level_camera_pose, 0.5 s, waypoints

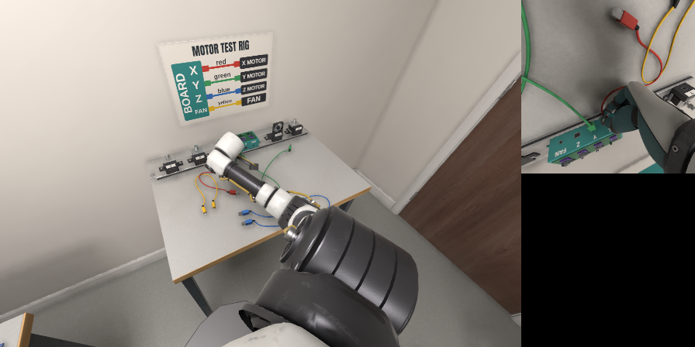R -100 593 665, 15 43 89, -55 79 -29, 0, tips 15 36 125, 17 51 126, 6 43 71, -10 40 63, -21 39 57. Base. Head -58 45. Camera 632, 2 72 70, 100 -3 0
R475648416515543589445579471000t500500500i500500500m500500500r500500500l500500500 B500500500 E500500

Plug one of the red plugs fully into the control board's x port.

R474648418515543589445579471000t503527489i504475488m500500495r500501495l500500496
